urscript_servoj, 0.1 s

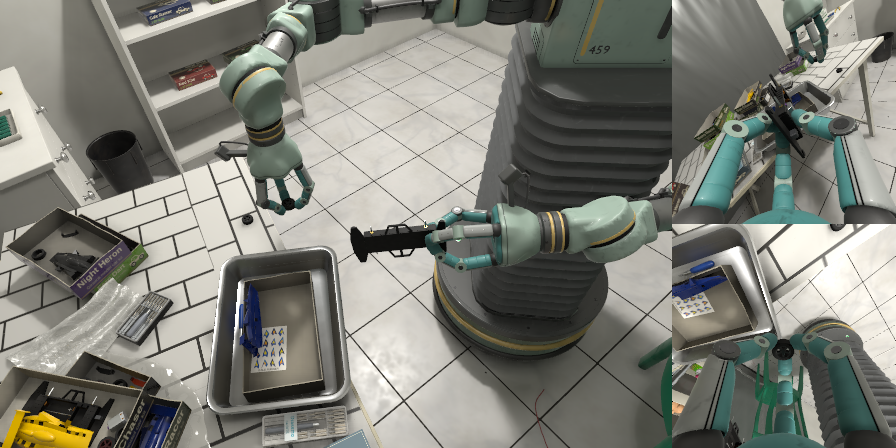R joints 91 80 -88 79 -125 112 -8, 416 -600 911, 1 5 -100, -87 50 1, 20, tips 0 -17 146, 14 9 146, -16 11 147. L joints 56 -11 -57 64 -96 43 -155, 517 -338 954, 4 -99 -15, -100 -4 -2, 5, tips 0 18 146, 4 -5 142, -6 -5 141. Torso joints 311. Camera 948 -372 1468, -65 -17 -74, -16 98 -8
servoj([1.5826, 1.3985, -1.5313, 1.3774, -2.1761, 1.9610, -0.1423]) # right
rq_move(220) # right
set_thumb([0.000, -0.017, 0.146]) # right
set_index([0.014, 0.009, 0.146]) # right
set_middle([-0.016, 0.011, 0.147]) # right
servoj([0.9693, -0.1949, -0.9960, 1.1143, -1.6837, 0.7444, -2.7089]) # left
rq_move(246) # left
set_thumb([0.000, 0.018, 0.146]) # left
set_index([0.004, -0.005, 0.142]) # left
set_middle([-0.006, -0.005, 0.141]) # left
set_torso([0.311])

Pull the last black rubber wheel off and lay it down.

servoj([1.4870, 1.4268, -1.5380, 1.2327, -2.1305, 1.8269, -0.0991]) # right
rq_move(247) # right
set_thumb([0.001, -0.009, 0.144]) # right
set_index([0.005, 0.006, 0.143]) # right
set_middle([-0.005, 0.003, 0.141]) # right
rq_move(217) # left
set_thumb([0.000, -0.011, 0.128]) # left
set_index([-0.017, 0.015, 0.116]) # left
set_middle([0.015, 0.014, 0.118]) # left
